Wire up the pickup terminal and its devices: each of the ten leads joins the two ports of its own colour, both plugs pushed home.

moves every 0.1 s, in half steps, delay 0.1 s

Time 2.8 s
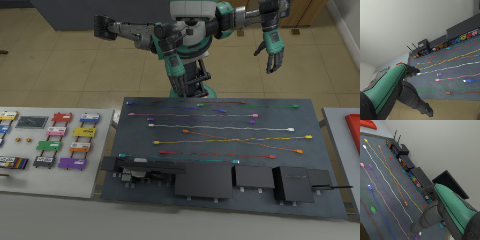C565 R489651369500600500535500406096t515488623i521606624m504606625r487607622l472604602e402618425 L585651390500600501464499593096t515512623i521394624m504394625r487393622l472396602e622642473

hold
Lm500502500
Li498500500m500519499r500511501l500502501
Li496500500m500544485r500542494l502524507
Li495500500m501556462r502564467l506554496
Lm502543456r503553448l507562468
Li498500500m502519467r502525453l504540454
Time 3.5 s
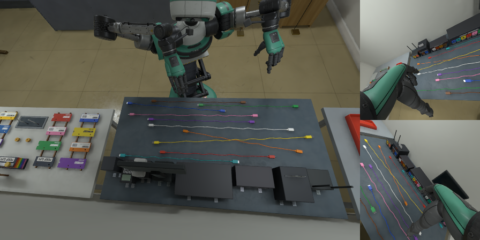C565 R489651369500600500535500406096t515488623i521606624m504606625r487607622l472604602e402618425 L585651390500600501464499593077t515512623i517395624m505446601r488448605l476435606e622642473

Ll502513464
Lm501501493r500500492
Lm500500496r500500497
Rm500498500 Ll501500498
Ri498500500m500481499r500489501l500498501
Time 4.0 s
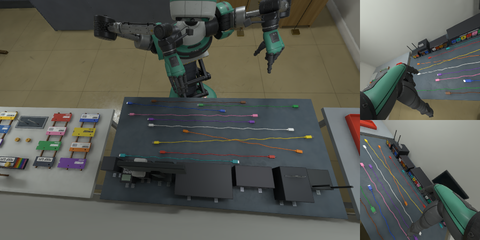C565 R489651369500600500535500406096t515488623i521606624m504606625r487607622l472604602e402618425 L585651390500600501464499593072t515512623i516395624m506456575r490460567l479461563e622642473

Ri496500500m500456485r500458494l502476507 Ll500500498
Ri495500500m502444462r502436467l506446496 Ll500500498
Rm502457456r503447447l507438468
Ri498500500m502481467r502475452l504461454
Rm501495486l501487464 Ll500500499
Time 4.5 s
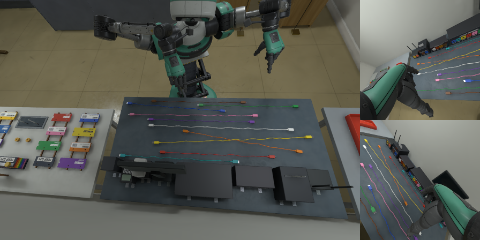C565 R489651369500600500535500406072t515488623i516604624m506546586r490540582l478542588e402618425 L585651390500600501464499593072t515512623i516395624m506456575r490460566l479461560e622642473

Rm500498493l501500485
Rm500500495r500500498l501500497
Rl501500498 B501502499
B503508496
Rl500500498 B506517491
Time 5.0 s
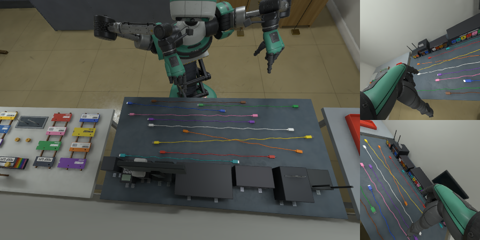C565 R489651369500600500535500406072t515488623i516605624m506544574r490540567l479539562e402618425 L585651390500600501465499594072t515512623i516395624m506456575r490460566l478461560e622642473

Rl500500498 B508526486
B511534482
B514541478
B517548475
R502500498 B520553471
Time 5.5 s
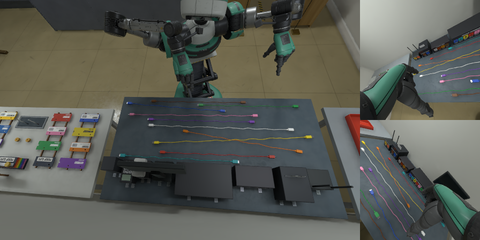C565 R499651370500600500529500404072t515488623i516605624m506544574r490540567l478539560e414618430 L596651385500600501470499595072t515512623i516395624m506456575r490460566l478461560e636642467

B522558468
B523563466
B524567465
B525568464
B525569463
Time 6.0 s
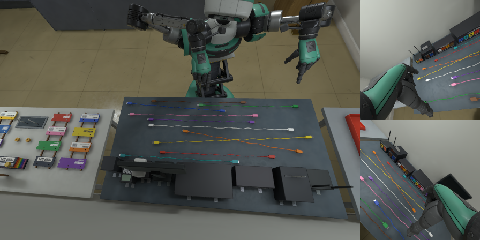C565 R519651370500600500518500402072t515488623i516605624m506544574r490540567l478539560e440618440 L617651373500600501482499598072t515512623i516395624m506456575r490460566l478461560e665642450

B525569462
B525569463
B525566464
B523563466
B521559468
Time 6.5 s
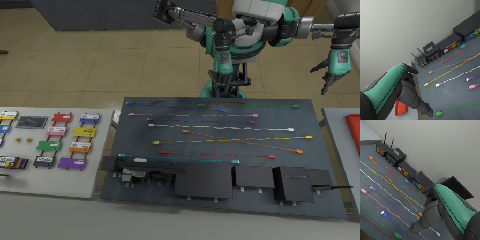C565 R541651367499600500504500400072t515488623i516605624m506544574r490540567l478539560e472618447 L639651357500600501495499600072t515512623i516395624m506456575r490460566l478461560e696642428

L496498501 B519554471
B517548475
B515541478
B512533482
B509525486
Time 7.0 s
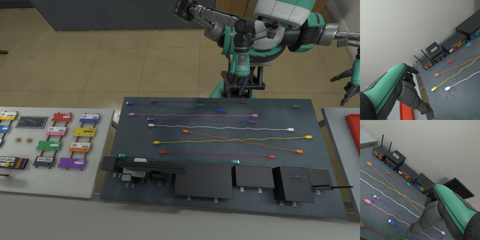C565 R556651363499600500495500400072t515488623i516605624m506544574r490540567l478539560e496618449 L653651344500600501504499600072t515512623i516395624m506456575r490460566l478461560e718642408

B505517491
B503509495
hold
hold
hold
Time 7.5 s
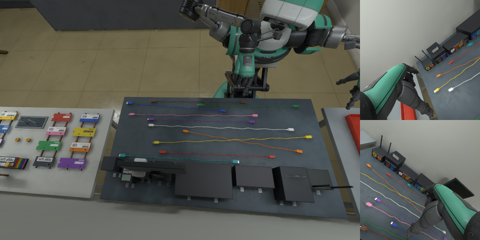C565 R559651363500600500493500400072t515488623i516605624m506544574r490540567l478539560e503618449 L655651341500600501507499600072t515512623i516395624m506456575r490460566l478461560e723642401

hold
hold
hold
R494500499
R484498499498504500500
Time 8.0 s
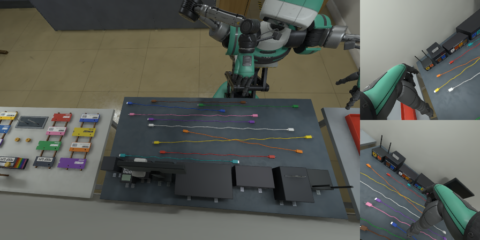C565 R559651362500600500493500400072t515488623i516605624m506544574r490540567l478539560e503618449 L655651341500600501507499600072t515512623i516395624m506456575r490460566l478461560e723642401

R470498499498506502500
R458498499498508502500e489512518
R444498497496510501500e488514524
R432500497496514501500e483522528
R421504499496516501500e479530527
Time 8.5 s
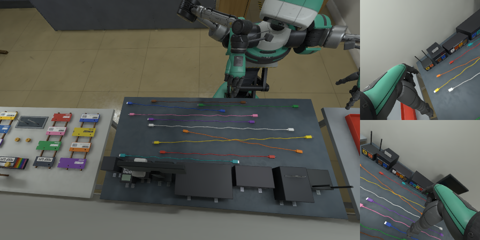C565 R548651362499600498486498401072t515488623i516605624m506544574r490540567l478539560e501621453 L655651341500600501507499600072t515512623i516395624m506456575r490460566l478461560e723642401

R415510502496516501500e477536529
R410514504498516502500e477540531
R410522506498516502500e475546526
R412532506500516500500e474554522
R416540507500514500500e475558518
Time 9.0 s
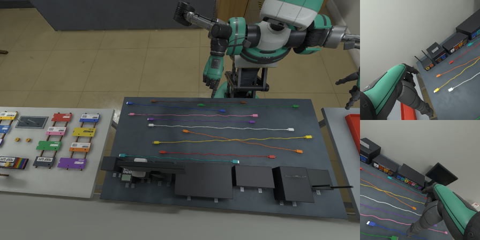C565 R526655362499600495472495404072t515488623i516605624m506544574r490540567l478539560e495631460 L655651341500600501507499600072t515512623i516395624m506456575r490460566l478461560e723642401

R424552504504512501500
R437556500e480564501
R450564496506504503500e479572491
R467568489508500503500e481572481
R484570483509496506500e485566469
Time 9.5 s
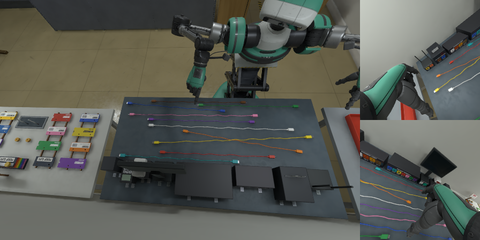C565 R509669363499600498465498406072t515488623i516605624m506544574r490540567l478539560e489648462 L655651341500600501507499600072t515512623i516395624m506456575r490460566l478461560e723642401

R500568478509492508500e488560460
R515562470508488511500e494554452
R528556466508484515500e495548442
R538548464507482517500e502538439 Le499498504
R545538461505480521500e504524438
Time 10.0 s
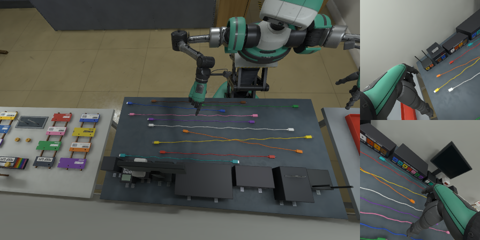C565 R511685356490599505475503403072t515488623i516605624m506544574r490540567l478539560e486663451 L655651341500600501507499600072t515512623i516395624m506456575r490460566l478461560e723642401

R549528461504478525500e509514435
R551522464504478527500e513506435
R550514468501480529500e516494438
R548508469501480531500e518490440
R541502472499482532500e519480446
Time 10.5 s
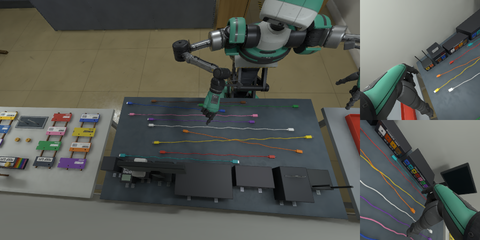C565 R523691346467594505492502400072t515488623i516605624m506544574r490540567l478539560e489666434 L655651341500600501507499600072t515512623i516395624m506456575r490460566l478461560e723642402

R536496476499484532500e518478452
R530490479497486532500e517476460
R525490482497486530500e518476464
R521488485498490526500e515474472
R516488488496492522500e514474478
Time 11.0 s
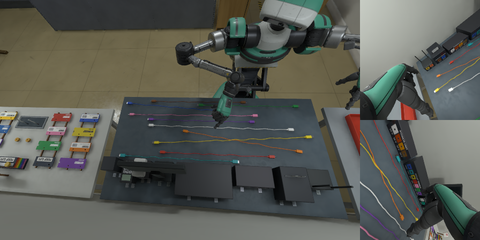C565 R530689340442581497506501400072t515488623i516605624m506544574r490540567l478539560e493660422 L655651341500600501507499600072t515512623i516395624m506456575r490460566l478461560e723642402

R512490490497494520500e511482482
R509490493497494516500e510486486
R507494495498496510500e505488493
R502496498499498506500
R500498500
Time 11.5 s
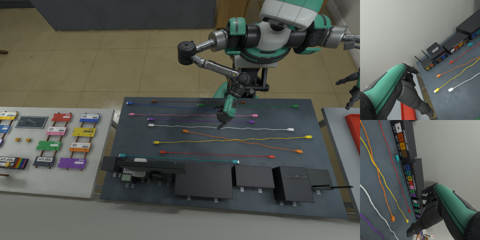C565 R532687337431572493510500401072t515488623i516605624m506544574r490540567l478539560e496655418 L655651341500600501507499600072t515512623i516395624m506456575r490460566l478461560e723642402

hold
hold
R496502499t500503501i500497501 L498504498500500498500t500497501i500503501
R492504501500502500500t500509501i499492501 L497512493499500496500t500491501i500508501
R486510500500504500500t500511501i499489501 L494522487499502492500t500489501i500511501
R480514499500506500500t500511500i500488500 L493532481498502489500t500489500i500512500
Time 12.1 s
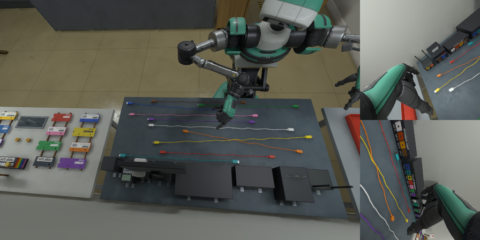C565 R531687337431572493510500400063t515493624i515599625m506544574r490540567l478539560e496655418 L655652340502600500507499600064t515507624i516401625m506456575r490460566l478461560e723642401

R474520498500506500500t500511500i500487500 L492540476498504488500t499489500i499513500
R470522499500506500500t500513500i500487500 L490546472496504485500t499487500i499514500
R470522499500506500500t500514500i500486500 L488548472497504483500t500486500i500514500
R468522499500506500500t500512500i500487500 L488550472497502483500t500488500i500513500
R468522499500508500500t500511500i500488500 L489550470497502483500t500489500i500512500
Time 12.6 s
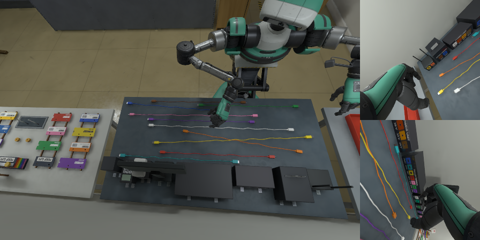C565 R524693337430572497504500400034t515512624i515579625m506544574r490540567l478539560e495658420 L653664334515599498510500599035t515488624i515421625m506456575r490460566l478461560e720644397

R470522499500508500500t500509500i500490500 L489550470496504485500t500491500i500510500
R470522499500506500500t500509500i500496500 L488550472498504486500t500491500i500504500
R470524499500506500500t500498500 L488550472497504483500t501499500i501504500m500500499
R470522499500506500500t501510498i502487497m500500499r500501498l501500498 L488550472497504483500t502484496i503519495m500500497r500499498l501499498
R470522499498508500500t500501500i500498500m500500501r500501500l501500499 L489548470497504483500t500498500i499502500m500501500r500500499l501500500e481504483
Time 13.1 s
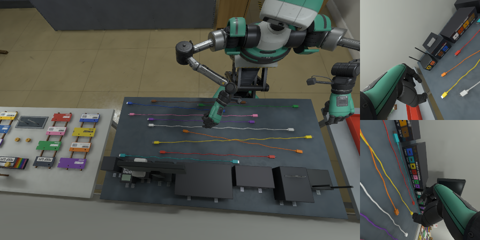C565 R516699337430572502498500400020t515522624i515569625m506544574r490540567l478539560e493660423 L650677326529596495513501599018t515477624i516432625m506456574r490460566l478461560e715647391

R468522499498508500500t500508499i500494499m500499500r500500499 L489550470496504485500t501488498i501509498m500500499r500500499l501500499
R468522499500506500500t501520494i502484494m500500498r500500498l500501498 L490550472496502485500t499505502i498490503m500500502r500500501l500500501
R470522499500506500500t500502500i500499500m500500501r500500501l500500501 L490550472497502483500i499494501m500500501
R470522499500508500500t500495501i499507502m500500501r500500501l500500501 L488548472497504483500
R470524499500508500500 L488550472497504483500
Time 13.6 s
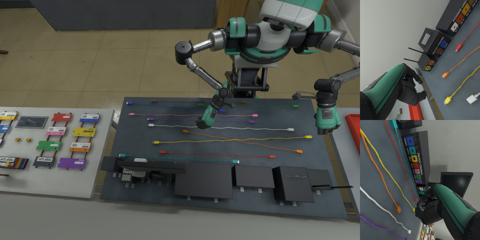C565 R508705337431572506492500400000t516536622i517556623m506543573r490540565l479539559e492662425 L648689318543590492516501599012t515473624i515435625m506456574r490460566l479461560e709649386

R470522497500506500500 L488550472496504485500
R468522499500506500500 L488552472496504485500e469512481
R470522499500506500500 L488550472497504483500e468508483
R470522499500508500500 L490550472499504484500
R470524499500508500500 L490550472499504484500
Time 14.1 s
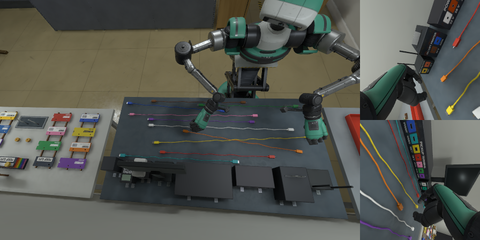C565 R500711337431572510485500401013t515526624i515567625m506543574r490540566l479539560e491664427 L646702310555583488520501598014t515474625i515433625m506457575r490460566l479461560e701652381

R470522497500506500500 L491550470496504485500
R470522499500506500500 L488550472496504485500
R472518499500506500500 L490546474496502485500
R476516500500506500500 L493538479498502488500
R482512499e500496500 L496528485497502491500
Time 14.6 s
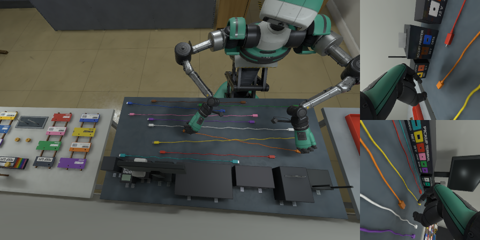C565 R492716336432572515479500402013t515526624i515567625m506543574r490540566l479539560e491665427 L644715303565574485523500597014t515474625i515433625m506457575r490460566l479461560e691658376

R490508500 L497516491
L499508496498502498500
hold
hold
hold
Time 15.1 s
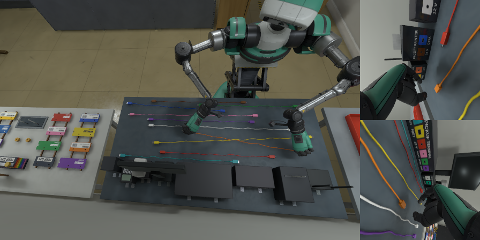C565 R490718336432572515478500402013t515526624i515567625m506543574r490540566l479539560e491665427 L643718301567572483524500597014t515474625i515433625m506457575r490460566l479461560e688660375

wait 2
L500498502
hold
L500498500
L500498500
hold
R500500500
R500504500 L502506502
R502512500 L504514503
R504524501 L507526505500498500500
R504532501 L509532506e502508500
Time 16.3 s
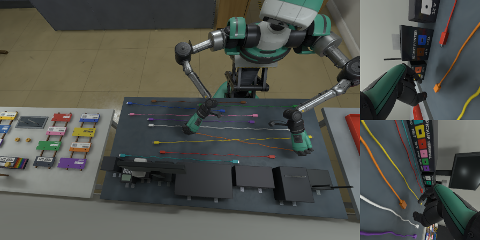C565 R490719336433572515478500402013t515526624i515567625m506543574r490540566l479539560e491665427 L643719302567572483524500597014t515474625i515433625m506457575r490460566l479461560e688661375

R504538503 L509540508e502508500
R504540503 L507540505
R502536500498500500500 L505536505
R500526500 L504528503
R500518500 L502518500
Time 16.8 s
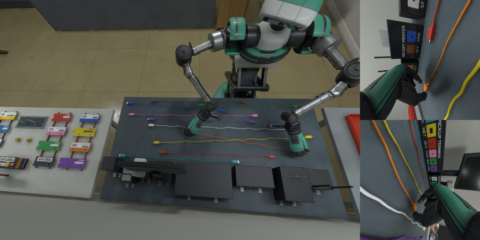C565 R491728336432572515478500402013t515526624i515567625m506543574r490540566l479539560e492668426 L645729303568572484523500597014t515474625i515433625m506457575r490460566l479461560e688664375

R500512502 L500512500
hold
Rt500500501i500501500
R500504500i500501500 Lt501500500
Rt500504500i500495500 Lt501494500i500504500
Rt501506500i500496500
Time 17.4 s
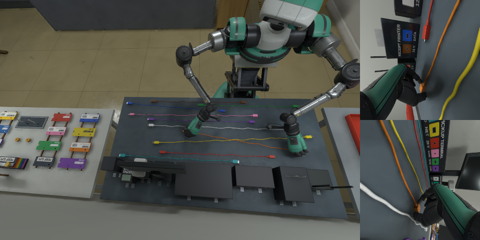C565 R491731336432572515478499402013t514526624i515567625m506543574r490540566l479539560e492668425 L645731303568572484523500597014t514474625i515433625m506457575r490460566l479461560e688665375

Ri500495500 Lt501494500i500505500
Rt501505500i501493500 Lt501494500i500505500
Rt501500500 Lt501494500i501506500
Ri501492500 Lt501494500i501506500
Ri501491499 Lt501498499i501504499
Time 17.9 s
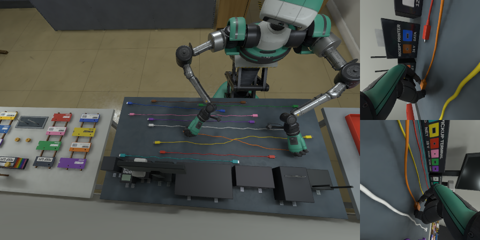C565 R491730336432572514478499402006t515532624i515563626m506543574r490540566l479539560e492669425 L645731303568572484523500597005t514466625i515437626m506457574r490460566l479461560e688665375

Ri501490499 Lt501493497i501509497m500500499r500500499l500500499
Ri501489499 Lt502486495i503515495m500500497r500500497l500500497
Rt501507498i502489496m500500499r500500499l500500499 Lt502482493i503519493l501500497
Rt501514496i503484494m500500497r500500497l500500497 Lt502483494m500500497r500500497
Rt502520494i504481492l501500497 Lm500500497r500500497l501499498
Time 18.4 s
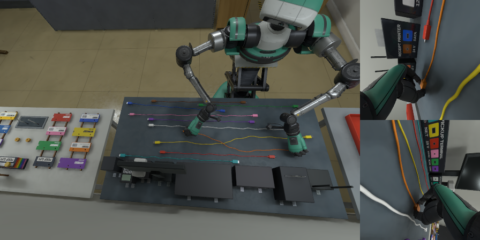C565 R491730336432572514478499402005t515530625i516557627m506543574r490540566l479539560e492669425 L645731303568572483523501597002t515464624i515439626m506456572r490460564l478461557e688665375

Rm500500497r500500497 Lm500500497l501499498
Ri503480492m500500497r500500497l501501497 Lm500500497r500500497l500500498
Rm500500497 Lm500500497r500500497l500500498
Rm500500497r500500497
Rt503517494m500500497r500501497l500500498 Lm500500497r500499497l500499498
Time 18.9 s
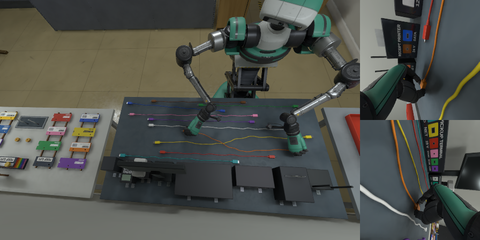C565 R491730336432572514478499402003t514532624i516557626m506543569r490540561l479540555e492669425 L645731303568572484523501597002t514464624i515439626m506456568r490460560l479460554e688666375

hold
Rt502509498i502490497m500500499r500500499 Lm500500497l500499498
Rt499500500i500499500m500500502r500499502l500500501
Rt500499500i500501500m500500502 Lm500499498r500499499l500499499
Rt500499500i500502500
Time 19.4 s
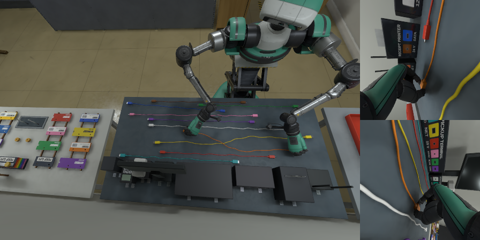C565 R491730336432572514478499402004t514531624i516557626m506543567r490540559l479540553e492669425 L645731303568572484523501597002t514464624i515439626m507456564r490459557l478459552e688665375

Rt500499500i500503500
Rt500498500i500504500 Lr499499499
Rt500497500i499506500
Rt500497499i499506500
Rt500499499i499507500
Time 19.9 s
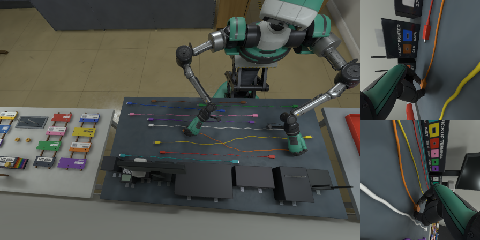C565 R491730336432572514478499402009t514527625i516559626m506544569r490540561l478540554e492669425 L645731303568572484523501597003t514464624i515439626m507455563r490458556l478458551e688665375

Rt500502500
Rt500504500i499506501
R500500500i499505501
Rt501504500i500498500m500500506r500500505l501499505
R500498498t501505500i501495500
